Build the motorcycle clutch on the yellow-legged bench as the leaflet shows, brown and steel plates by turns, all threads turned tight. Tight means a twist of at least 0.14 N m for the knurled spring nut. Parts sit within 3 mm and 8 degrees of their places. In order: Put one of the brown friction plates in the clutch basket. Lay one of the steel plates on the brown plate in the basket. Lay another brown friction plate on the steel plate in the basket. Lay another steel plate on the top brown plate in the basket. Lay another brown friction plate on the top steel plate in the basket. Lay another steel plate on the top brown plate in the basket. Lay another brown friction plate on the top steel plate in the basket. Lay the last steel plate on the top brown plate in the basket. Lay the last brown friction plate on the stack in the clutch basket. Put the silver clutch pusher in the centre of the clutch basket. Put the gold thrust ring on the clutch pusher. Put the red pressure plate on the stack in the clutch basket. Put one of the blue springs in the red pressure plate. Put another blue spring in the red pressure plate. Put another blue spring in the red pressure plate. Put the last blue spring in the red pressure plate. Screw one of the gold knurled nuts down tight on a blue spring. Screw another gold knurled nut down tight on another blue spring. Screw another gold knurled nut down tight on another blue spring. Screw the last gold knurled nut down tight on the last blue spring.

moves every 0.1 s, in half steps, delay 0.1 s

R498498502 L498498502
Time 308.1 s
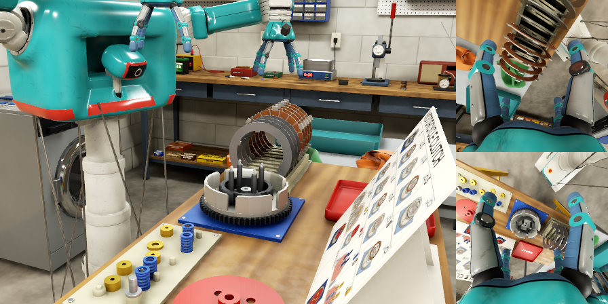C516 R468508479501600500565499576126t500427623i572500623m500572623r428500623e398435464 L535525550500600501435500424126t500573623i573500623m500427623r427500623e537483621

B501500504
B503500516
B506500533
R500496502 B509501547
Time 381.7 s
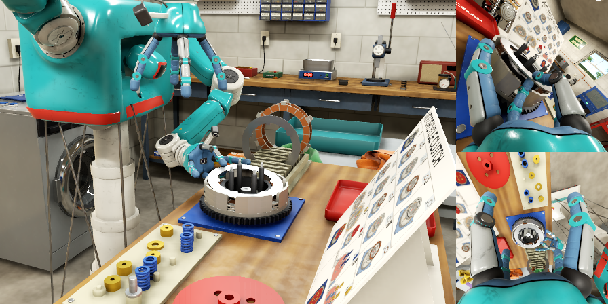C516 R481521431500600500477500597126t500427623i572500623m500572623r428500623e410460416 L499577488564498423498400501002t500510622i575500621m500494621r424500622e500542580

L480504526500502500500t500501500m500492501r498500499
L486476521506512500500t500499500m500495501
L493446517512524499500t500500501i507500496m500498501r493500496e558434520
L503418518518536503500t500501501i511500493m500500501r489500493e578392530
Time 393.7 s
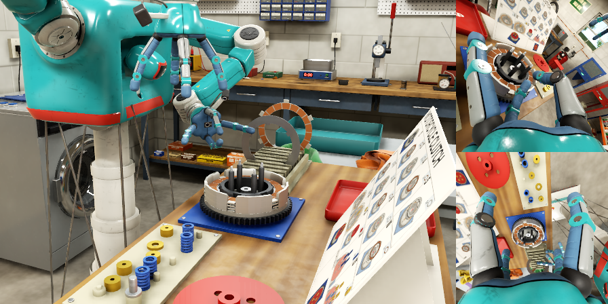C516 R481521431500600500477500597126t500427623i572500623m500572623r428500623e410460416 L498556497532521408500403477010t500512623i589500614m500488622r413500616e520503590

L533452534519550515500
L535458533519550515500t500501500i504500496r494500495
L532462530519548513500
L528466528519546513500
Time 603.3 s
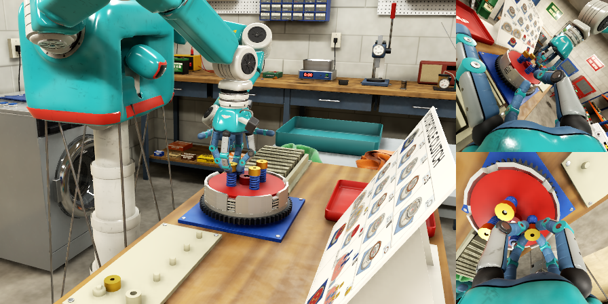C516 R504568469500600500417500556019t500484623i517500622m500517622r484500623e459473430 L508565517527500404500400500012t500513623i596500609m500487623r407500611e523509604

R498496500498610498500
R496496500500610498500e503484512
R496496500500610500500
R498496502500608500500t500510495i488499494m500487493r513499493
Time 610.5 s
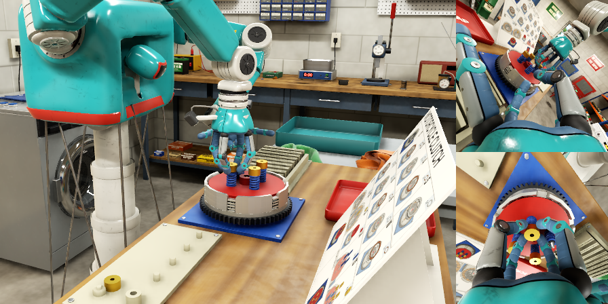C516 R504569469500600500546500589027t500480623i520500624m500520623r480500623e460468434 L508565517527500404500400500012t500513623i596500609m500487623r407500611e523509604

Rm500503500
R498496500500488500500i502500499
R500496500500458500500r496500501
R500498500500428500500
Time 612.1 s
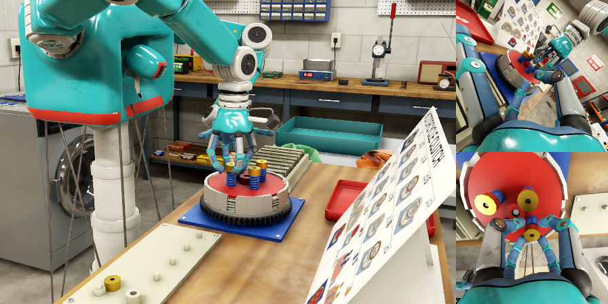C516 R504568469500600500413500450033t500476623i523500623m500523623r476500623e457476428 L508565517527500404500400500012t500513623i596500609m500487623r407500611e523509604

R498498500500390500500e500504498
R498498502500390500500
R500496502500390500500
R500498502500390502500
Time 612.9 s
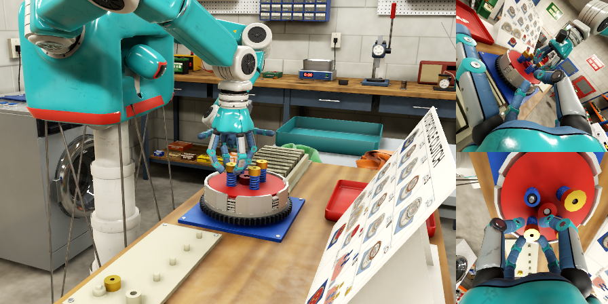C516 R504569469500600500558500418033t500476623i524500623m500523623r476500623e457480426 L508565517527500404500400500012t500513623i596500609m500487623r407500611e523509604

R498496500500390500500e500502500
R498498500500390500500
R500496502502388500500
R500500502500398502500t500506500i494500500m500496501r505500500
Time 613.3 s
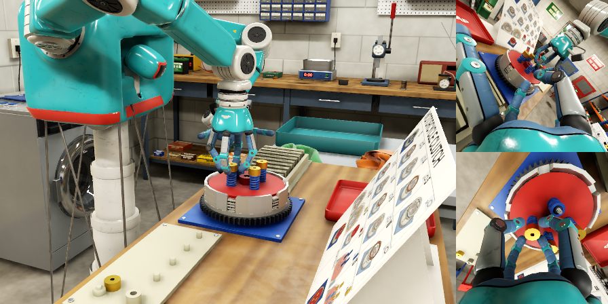C516 R504568469500600500599500488032t500476623i523500623m500522623r476500623e456481425 L508565517527500404500400500012t500513623i596500609m500487623r407500611e523509604

R500498500500420500500m500496500
R498498500500454500500t500506500i494500500m500495500r505500500
R496496500500504500500t500506500i494500500m500494500r505500500e502494504
R498496502500550500500t500501500i498500500r505500500e504492506
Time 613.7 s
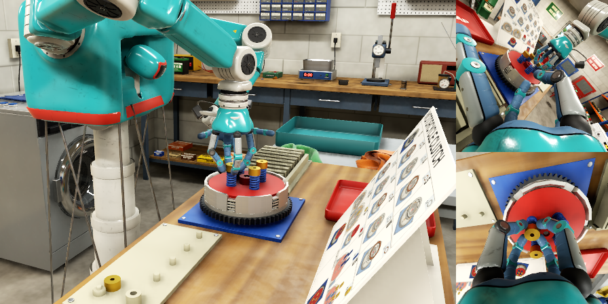C516 R504568469500600500598500521022t500483624i518500624m500518624r482500623e456481425 L508565517527500404500400500012t500513623i596500609m500487623r407500611e523509604

R498498500500584500500i499500499m500499499r505500500
R498498500500602500500t500505498i494500497m500495497r504500498
R498498500500608500500t500510496i488500495m500489495r510500495e502494504
R498498502498610498500t500513494i483500492m500484492r514500492
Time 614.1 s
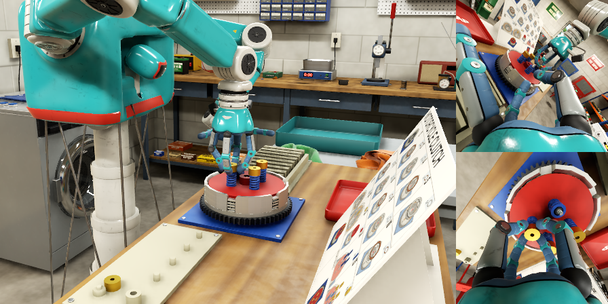C516 R504569469500600500588501452020t500484624i517500624m500517623r483500623e456480426 L508565517527500404500400500012t500513623i596500609m500487623r407500611e523509604

R500498500498610498500i483500492m500483492r514500492
R498496500500610500500r515500492e502492504
R498496500500612500500t500512494
R498498500498610498500t500513494i483500491m500483491r515500492
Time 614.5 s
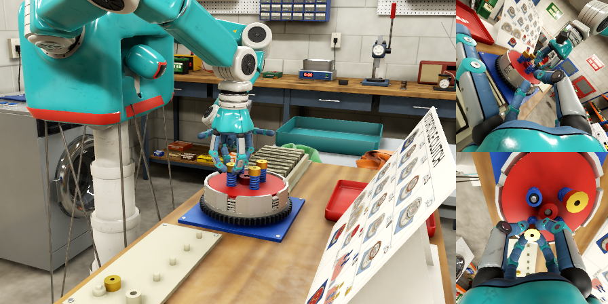C516 R504569469499600500523500403019t500484623i516500623m500517623r484500623e457479427 L509565517527500404500400500012t500513623i596500609m500487623r407500611e523509604

R498496500498610498500i482500491r516500492
R498496500500610500500m500482491e502490506
R498498500500610500500
R498498500498610498500
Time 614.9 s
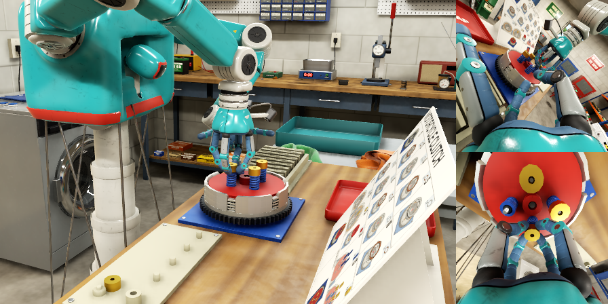C516 R504569469500600500444500417019t500484624i516500623m500516623r484500623e457477428 L508565517527500404500400500012t500513623i596500609m500487623r407500611e523509604

R498496500498612498500
R498496500500610500500e502490506
R498498500500610500500
R498498500498610500500
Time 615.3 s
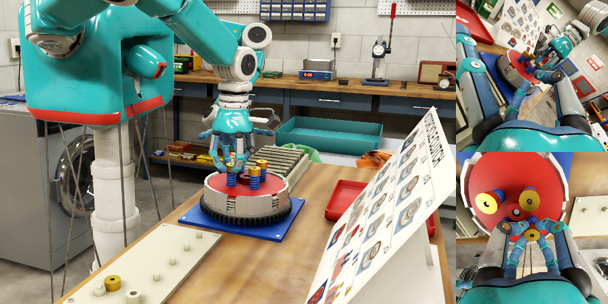C516 R504569469500600500401500487019t500484624i516500623m500516623r484500623e458475429 L508565517527500404500400500012t500513623i596500609m500487623r407500611e523509604

R498496500498610500500e505488508
R498498500500610498500
R498498500500610498500
R498496500500610500500e505488510
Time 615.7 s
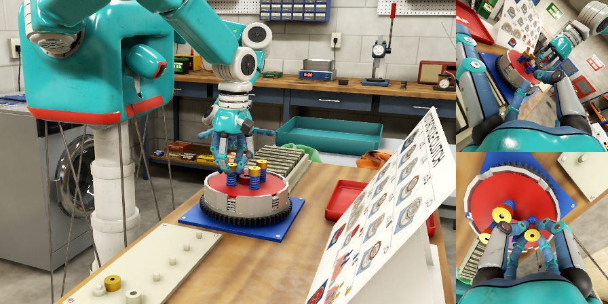C516 R504569469501600500423500564019t500484624i516500623m500516623r484500623e458473430 L508565517527500404500400500012t500513623i596500609m500487623r407500611e523509604

R498498500500610500500
R498498502498610500500
R498496502498610500500
R498498500500606500500t500508496i489500495m500489495r510500495e505486512
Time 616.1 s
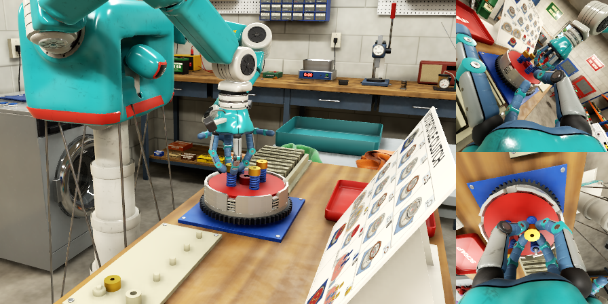C516 R504569469500600500496500600019t500484624i516500623m500516623r484500623e460471432 L508565517527500404500400500012t500513623i596500609m500487623r407500611e523509604

R498498500500592500500t500501499i498500499m500498499r502500499
R498496502500570500500t500499500i501500500m500501500r499500500
R498498500500536500500t500498500i502500500m500502500r498500500
R498498500t500497500i503500500m500503500r497500500
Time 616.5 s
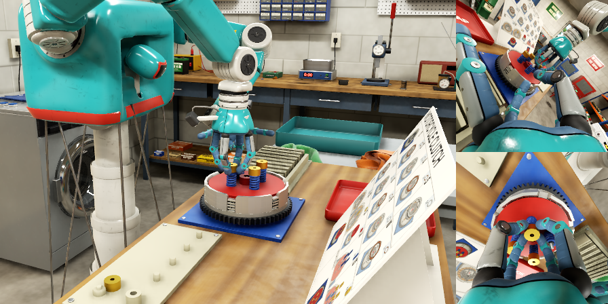C516 R504569469500600500545500589023t500482624i518500624m500518624r482500623e460469434 L508565517527500404500400500012t500513623i596500609m500487623r407500611e523509604

Rt500494500i506500500m500506500r494500500
Rr494500500
Rt500497499i503500499m500503499r493500500
R500496500500482498500r493500500
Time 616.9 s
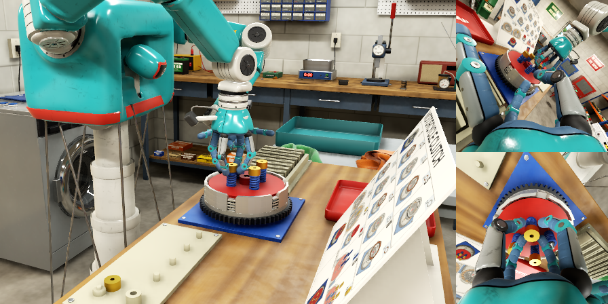C516 R504569469500600500546500589033t500477624i523500624m500523623r480500622e460469434 L508565517527500404500400500012t500513623i596500609m500487623r407500611e523509604

R500496500500452498500r492500501
R502498502500424500500r491500502
R502500502500406502500
R500500500500398502500r494500501
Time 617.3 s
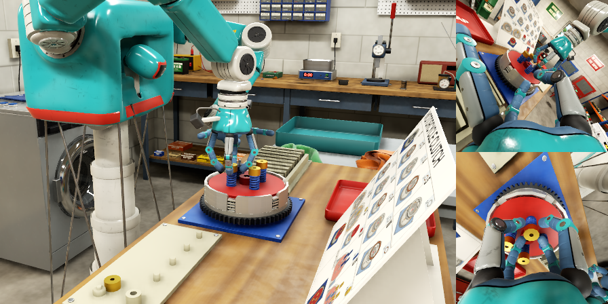C516 R504569469500600500496500600033t500477623i523500623m500523623r473500623e460471432 L508565517527500404500400500012t500513623i596500609m500487623r407500611e523509604

R498498498502398500500r502500500
R496496500502398500500r505500499e495508492
R498496502500396500500
R498498502500396500500r504500500
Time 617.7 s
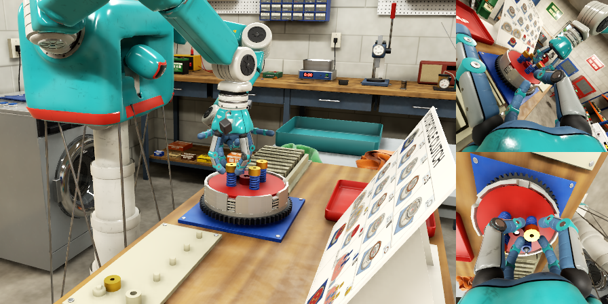C516 R504569469500600500427500568033t500477623i523500623m500523623r475500623e459473430 L508565517527500404500400500012t500513623i596500609m500487623r407500611e523509604

R498498500500396500500
R498496498500398500500
R498496500500398500500e498506496
R498498500502396502500
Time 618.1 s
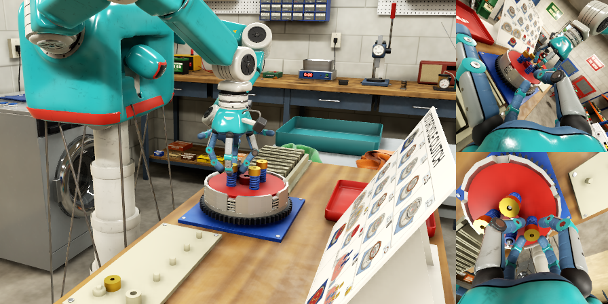C516 R504569469500600500400500497033t500477623i523500623m500523623r477500623e458475429 L508565517527500404500400500012t500513623i596500609m500487623r407500611e523509604

R498498500502396502500
R498498500500396500500e498504496
R498498500500398500500
R498496502500398500500
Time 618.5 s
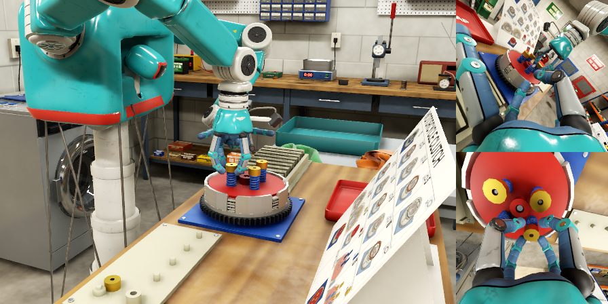C516 R504569469500600500431500427033t500477623i523500623m500523623r477500623e458477428 L508565517527500404500400500012t500513623i596500609m500487623r407500611e523509605

R498498500502396500500
R502496502502396500500e500506498
R502498502500396500500i503500501
R500498502500396500500
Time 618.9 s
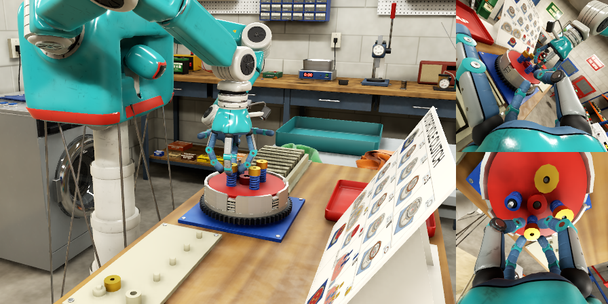C516 R504569469500600500503500400033t500477623i522500623m500523623r477500623e457479427 L508565517527500404500400500012t500513623i596500609m500487623r407500611e523509605

R498498500500398502500
R498498500500398502500e500504498
R498498500502396500500
R498498500502396500500
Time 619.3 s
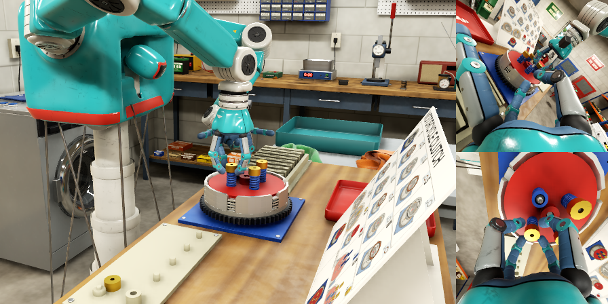C516 R504569469500600500572500431033t500477623i523500623m500523623r477500623e457480426 L508565517527500404500400500012t500513623i596500609m500487623r407500611e523509604

R498498500500398500500e500502500
R500496504502396500500m500501501
R502498506500396502500r501500500
R500498502500410502500t500505500i496500500m500497501r505500500
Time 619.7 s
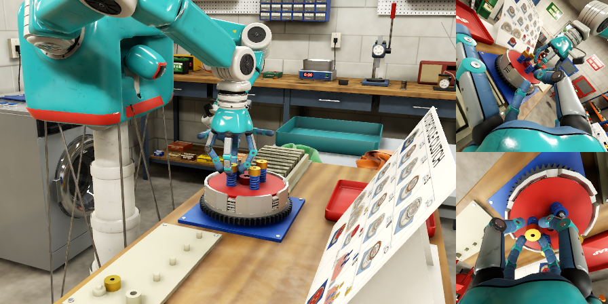C516 R504569469500600500600500501032t500477623i523500623m500522623r477500623e456481425 L509565517527500404500400500012t500513623i596500609m500487623r407500611e523509605

R498498500500430500500
R498498500500472500500i495500500m500495500r505500500
R498496502500518500500t500505500i495500500m500495500r505500500e502492504
R500496500500560500500i495500500m500495500r505500500
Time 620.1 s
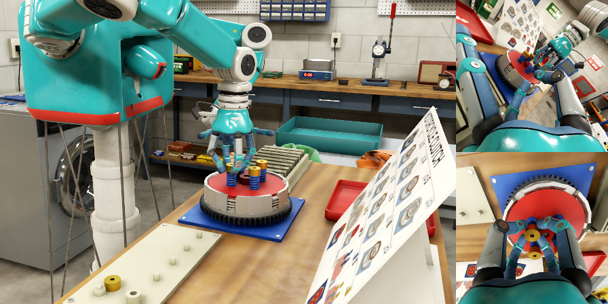C516 R504569469500600500597500523023t500482623i519500623m500518623r482500624e456481425 L508565517527500404500400500012t500513623i596500609m500487623r407500611e523509605

R498498500500588500500t500501500i495500500m500494500r501500500
R498498500500602498500t500503498i496500498m500495497r505500497
R498498500498606498500t500508496i489500494m500488494r512500494e502492504
R498498500498606500500t500512494i485500491m500484491r518500491
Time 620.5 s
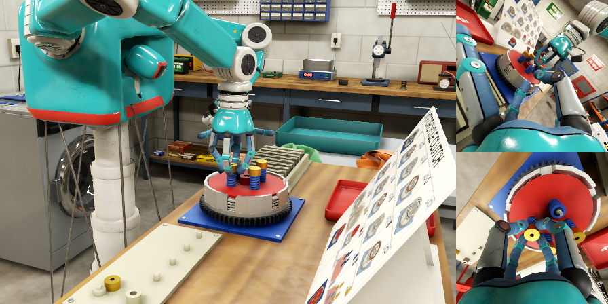C516 R504569469500600500588500453020t500483623i517500623m500517623r483500623e457480426 L508565517527500404500400500012t500513623i596500609m500487623r407500611e523509605

R498496500500606500500t500509496i487500494m500487494r513500494
R498496500500608498500i488500495r513500494
R498496500500606498500m500487494e502488506
R498496500500606500500i488500494
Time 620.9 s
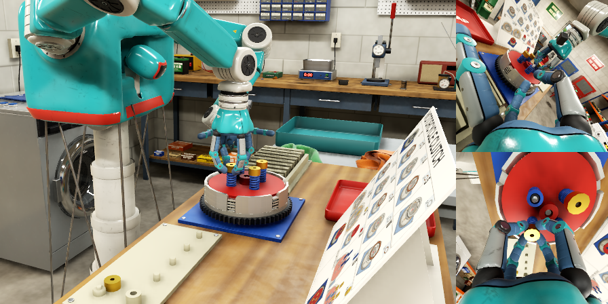C516 R504569469500600500527500404019t500483623i517500623m500516623r484500623e457479427 L508565517527500404500400500012t500513623i596500609m500487623r407500611e523509604

R498496500500608500500
R498496500498608500500
R498496500498606500500
R498496500498606498500e502490506
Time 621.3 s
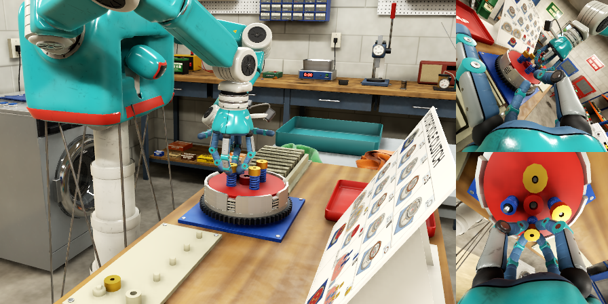C516 R504569469499600500449500414019t500483623i517500623m500516623r484500623e457478427 L508565517527500404500400500012t500513623i596500609m500487623r407500611e523509604

R498496500500606498500
R498496500500606500500
R498496500500608500500t500510495i486500493m500485492r515500493e505488508
R498496500498606500500
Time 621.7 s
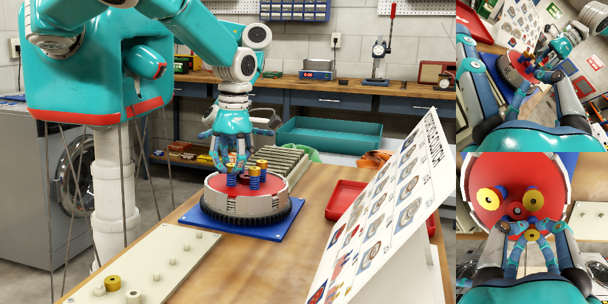C516 R504569469500600501403500477019t500483623i516500623m500516623r484500623e458476428 L509565517527500404500400500012t500513623i596500609m500487623r407500611e523509605

R498496500498606500500t500511494i485500492m500484491r516500491
R498496500498608498500r517499491
R498496500498606498500i484499492
R498496500500606500500t500512494i483499491m500482490e505486510
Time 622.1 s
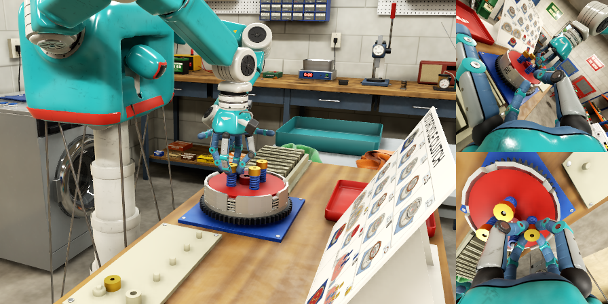C516 R504569469500600500416500554019t500484623i516500623m500516623r484500623e458474430 L508565517527500404500400500012t500513623i596500609m500487623r407500611e523509604

R498496500500608500500i483499491r518499490
R498494500498608500500i483499491
R498496500500608500500i483499491r518499491
R498496500500600498500
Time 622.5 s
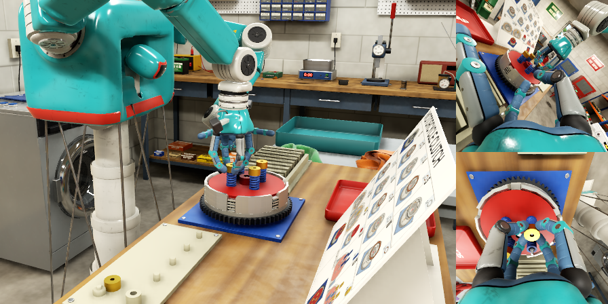C516 R504569469500600500480500598019t500483623i517500623m500516623r484500623e459472431 L508565517527500404500400500012t500513623i596500609m500487623r407500611e523509604

R498496500498586500500
R498496500500558500500
R498496500500526500500
R498496500500508500500
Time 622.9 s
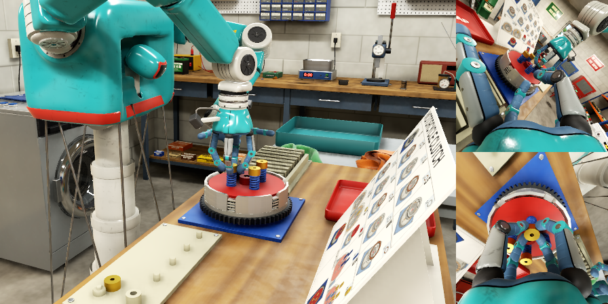C516 R504569469500600500523500597019t500483623i516500623m500516623r484500623e460470432 L508565517527500404500400500012t500513623i596500609m500487623r407500611e523509604

hold
Rt500512494i484499491m500484491r517499491
R498498500500504500500t500506497i492500496m500492496r509499496
R498498500500506500500t500499500i499500500m500500501r500500501e502494506
R496498500500506500500t500498500i501500500m500501500r498500500
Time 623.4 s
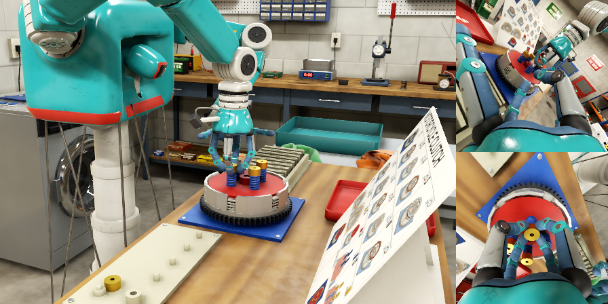C516 R504569469500600500525500597020t500483623i518500623m500516623r484500623e460470433 L508565517527500404500400500012t500513623i596500609m500487623r407500611e523509604

Rt500497500i502500500m500503500r497500500
R498496500t500497500i503500500m500503499r497500499
Rt500496500i505500500m500506499r494500499
R498480500m500505500r494500499
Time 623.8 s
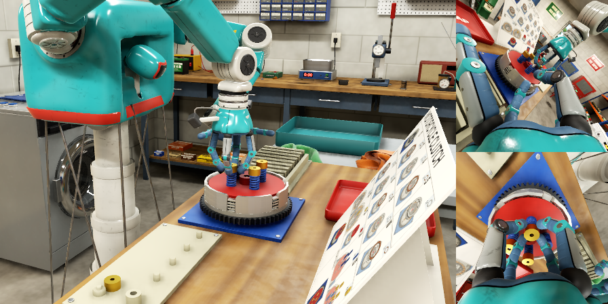C516 R504569469500600500526500596027t500479623i520500623m500519623r481500623e460470433 L508565517527500404500400500012t500513623i596500609m500487623r407500611e523509604

R498460500500498500500r493500500
R491446489500480500500r497500500
R480444471500454500500r500500501
R468460452500434500500r501500500
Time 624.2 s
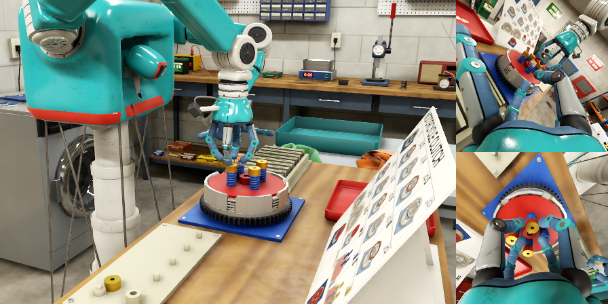C516 R503560467500600500516500599034t500477623i523500623m500524623r475500623e453465430 L509565517527500404500400500012t500513623i596500609m500487623r407500611e523509604

R461486441500420500500
R459502435500414500500r501500500
R459506435500412500500
R457506437500410502500e441514466
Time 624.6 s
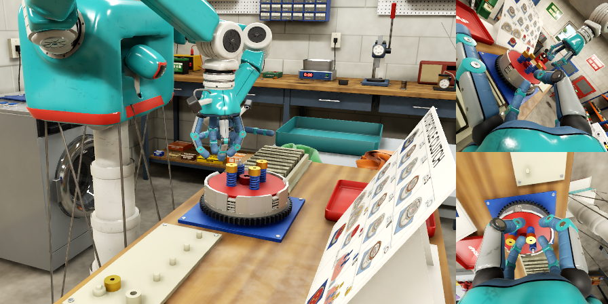C516 R495558454501600500457500590034t500477623i523500623m500524623r476500623e439468420 L508565517527500404500400500012t500513623i596500609m500487623r407500611e523509604

R457504439500410502500e442510472
R459504437500410500500e440510474
R459506437500410500500
R459506437500410500500
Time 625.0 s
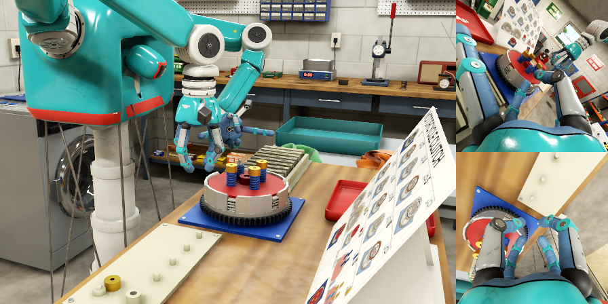C516 R486559440500600500410500543034t500477623i523500623m500524623r476500623e426470414 L508564517527500404500400500012t500513623i596500609m500487623r407500611e523509604

R459504437500410500500
R459504439502410500500
R459504439502410500500
R461504437500410500500
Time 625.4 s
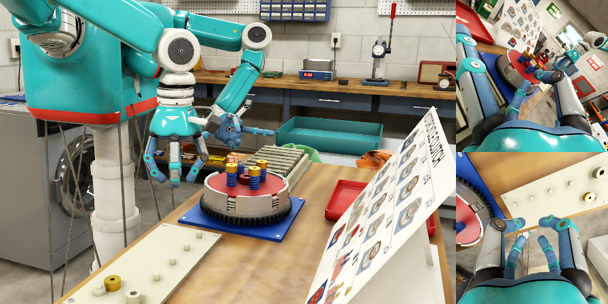C516 R477561426500600501403501477034t500477623i523500623m500524623r476500623e413474411 L508565517527500404500400500012t500513623i596500609m500487623r407500611e523509604

R459504437500410500500
R459506439500410500500
R461510441500410500500
R463520441500412500500e480502502
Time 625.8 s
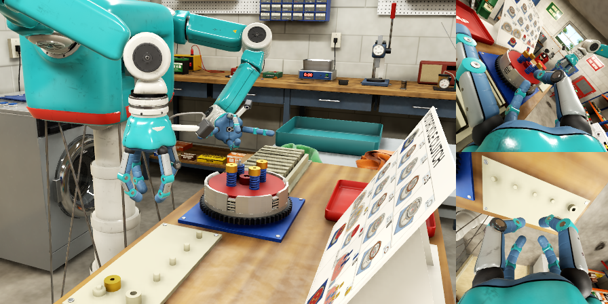C516 R469563412500600500439500421034t500477623i523500623m500524623r476500623e403476410 L508565517527500404500400500012t500513623i596500609m500487623r407500611e523509604

R463532441500412500500e486502501
R466548444500426500500e498514496
R466568452500450500500e510522493
R477562466500472500500e516522493
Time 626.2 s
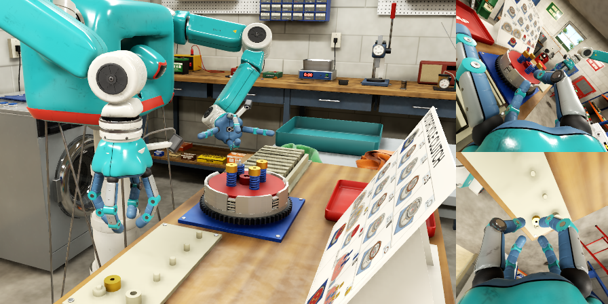C516 R461575398500600500495500400034t500477623i523500623m500524623r476500623e403478409 L508565517527500404500400500012t500513623i596500609m500487623r407500611e523509605

R486542479500488500500
R493522490
R496508496
hold
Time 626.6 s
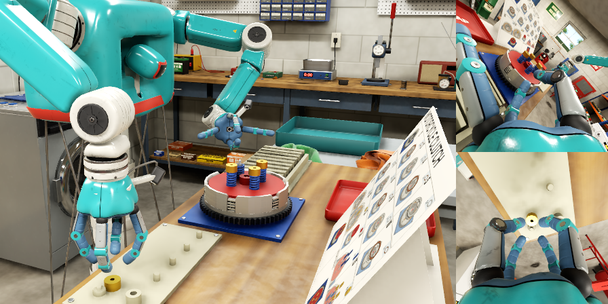C516 R459581395500600500501500400034t500477623i523500623m500524623r476500623e405481409 L508565517527500404500400500012t500513623i596500609m500487623r407500611e523509604

hold
R498500500
R500512500
R500526498
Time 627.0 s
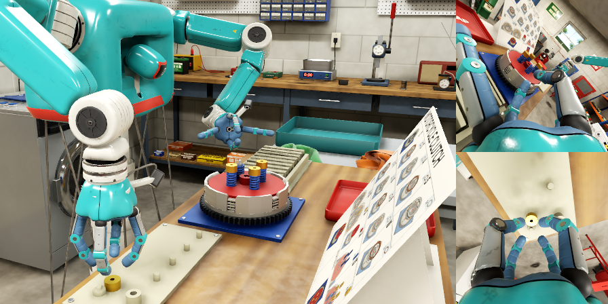C516 R459583394500600500500500400034t500477623i523500623m500524623r476500623e406481408 L508565517527500404500400500012t500513623i596500609m500487623r407500611e523509604

R500530498
R500528500
R498524500
R498520500t500504500i496500500m500496500r504500500
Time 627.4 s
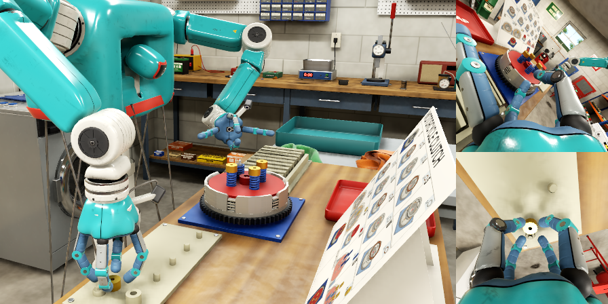C516 R459589394500600500500500400034t500477623i523500623m500524623r476500623e409484408 L508565517527500404500400500012t500513623i596500609m500487623r407500611e523509604

Rt500505500i495500500m500495500r505500500
R500502500t500505500i495500500r505500500
Rt500501500i495500500m500495500r501500500
Rt500499500i495500500m500495500r500500499
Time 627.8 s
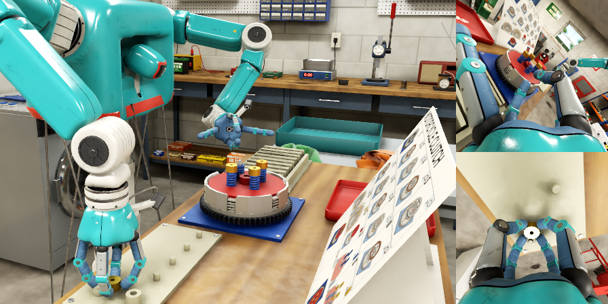C516 R459591394500600500500500400025t500481623i519500623m500519623r478500624e410485408 L508565517527500404500400500012t500513623i596500609m500487623r407500611e523509604

Rt500504498i495500498m500495498r508500497
Rt500509496i489500494m500490495r515500494
Rt500513494i484500491m500486492r520500491
R500494498r517500493
